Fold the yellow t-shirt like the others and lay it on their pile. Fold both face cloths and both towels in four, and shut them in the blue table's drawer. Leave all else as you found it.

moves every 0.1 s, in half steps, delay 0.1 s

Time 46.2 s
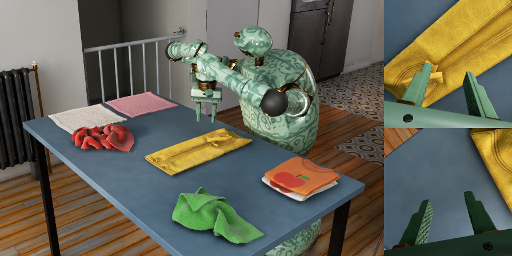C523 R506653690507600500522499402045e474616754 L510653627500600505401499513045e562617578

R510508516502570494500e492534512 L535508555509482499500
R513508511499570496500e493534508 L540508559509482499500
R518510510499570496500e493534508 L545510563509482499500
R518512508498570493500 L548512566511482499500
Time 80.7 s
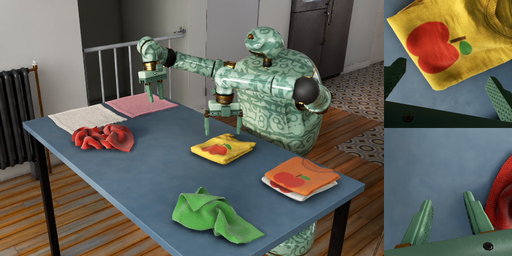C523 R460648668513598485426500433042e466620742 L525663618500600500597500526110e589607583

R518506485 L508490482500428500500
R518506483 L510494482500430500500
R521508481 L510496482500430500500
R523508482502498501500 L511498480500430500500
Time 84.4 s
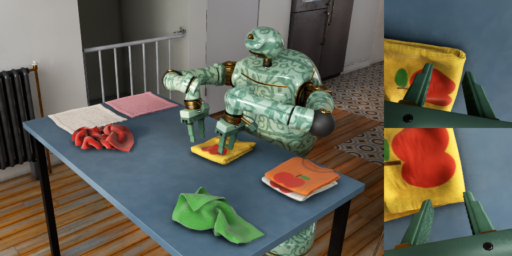C523 R502674627514598487431500427042e473637702 L527675604487598514429500429042e601633572

R502530501 L502530501
R501530503 L500532500
R501528503 L500530500
R502524501 L501524503
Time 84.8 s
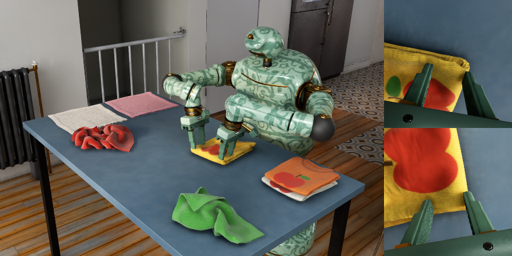C523 R502681628514598487432500427042e473641703 L527682604486598513432500427042e601637571

R500518500 L502516501
hold
R500506500
L500504500
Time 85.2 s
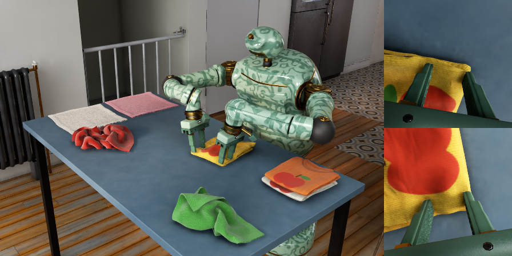C523 R502683628514598487432500427042e473642703 L527685605486598513432500427042e602638571

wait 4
R503506503500500500490 L503504503500500500490
R506506506 L506504506
hold
R503506503
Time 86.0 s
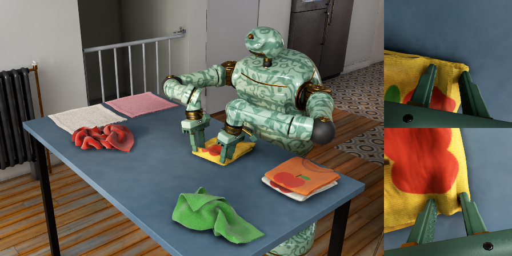C523 R503684628514598486432499427032e473642703 L528685605486598513432500427032e602639571

L502502501
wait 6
R504506506502500501490 L505502504500500500490
R508506509 L508502507
L506502506
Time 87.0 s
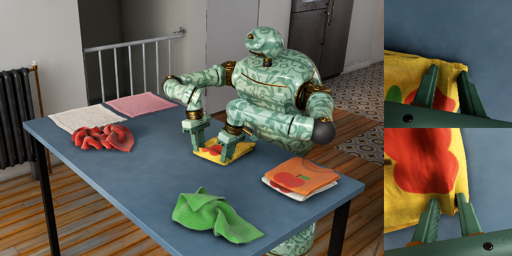C523 R504683629513598486432499427023e473642704 L528685606486598513432500427023e603639571

R503506505501500498497
hold
hold
hold
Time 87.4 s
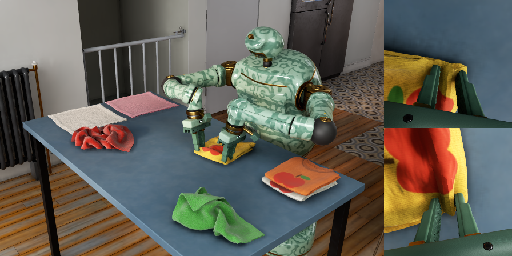C523 R504684629514598486432499427020e473643704 L528685606486598513432500426023e603639571

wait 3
R506506508502500501490 L508504509500500500490
R511506512502500501490 L512504514500500500490
R509506511503500499491 L509502511501500498490
R504506506503500499494 L505504504501500498493
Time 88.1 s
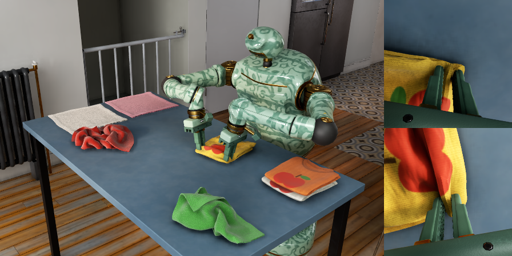C523 R505684631514598486432499427011e472643705 L530685608485598513432500426014e603639571

R503506503502500501494 L502504501501502498493
hold
R501506503
R501506503501500498500 L501504503500500500500
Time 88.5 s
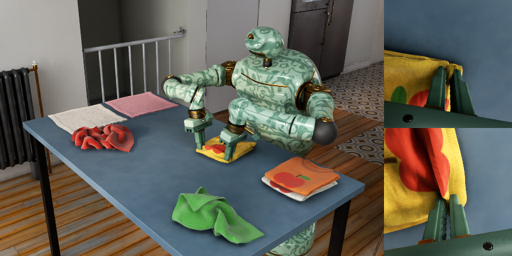C523 R505684631513598486432499427007e472643705 L530685608486598513432500427008e603639571

hold
hold
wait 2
R503496505 L505494504
R506484508 L508482509
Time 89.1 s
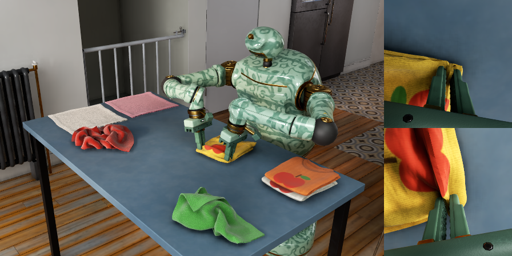C523 R505683631514598486432499427007e472643705 L530684608485598513432500427008e603639571

R511468512 L511466512
R514454515500502500500 L512454514500502500500
R515450518 L514450515
R515450518500502500500 L516450516501502498500
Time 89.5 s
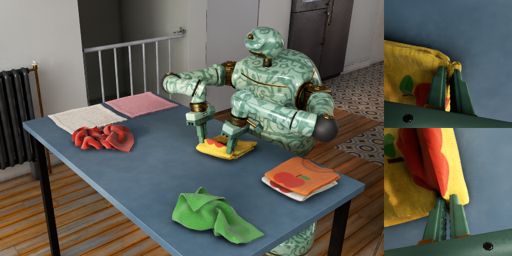C523 R507676633514598486431500427007e472640705 L532677610485598513432500427008e604636571

R517452518502504501500 L516452516500504500500
R519452519 L517454518500504500500
R521454519500502500500 L519454519500504500500
R521454519500504500500 L519456519
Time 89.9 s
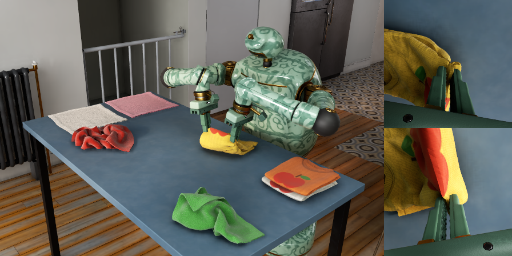C523 R512665638513598486430499429007e472632706 L536665614486598514430500429008e604629571

R521456519501504498500 L520456517500504500500
R521454519 L518454516
R519454519500502500500 L518454516501504498500
R519452519500504500500 L516454516501504498500
